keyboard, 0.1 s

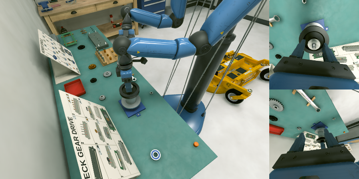R -80 459 748, -5 82 -57, 100 0 -8, 64. L -66 488 465, 1 100 0, 10 0 -100, 57. Base. Camera 673, -5 75 66, 100 7 0

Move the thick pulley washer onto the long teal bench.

L> x40
